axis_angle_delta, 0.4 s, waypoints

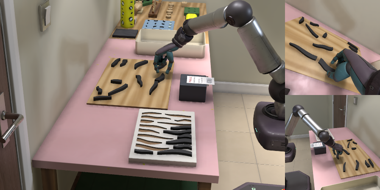R 556 -240 47, 2 18 -98, 100 -9 0, 16, tips 15 25 124, 15 68 125, 6 43 74, -10 40 66, -21 39 59. Base. Camera 428 1575 774, 11 -90 -42, -99 -13 2

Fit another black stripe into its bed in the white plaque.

position: -0.3 0.1 -1.7; rotation: -0.11 0.44 -0.89 0.2; gripper: 1.6; thumb: 0.0 0.0 0.0; index: 0.0 0.0 0.0; middle: 0.0 0.0 0.0; ring: 0.0 0.0 0.0; little: 0.1 0.0 0.0
